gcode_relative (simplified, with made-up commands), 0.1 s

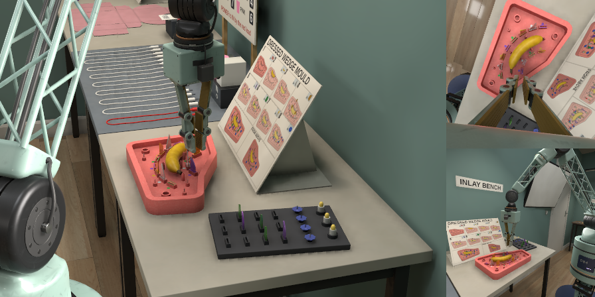R 609 -432 921, 1 0 -100, 29 -96 1, 14. Base. Camera -959 -50 1653, 87 -25 -42, -28 -96 0

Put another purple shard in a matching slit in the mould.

G91 G1 X-22.7 Y-3.2 Z2.1 A0.1 B-0.2 C-2.6 S14.0
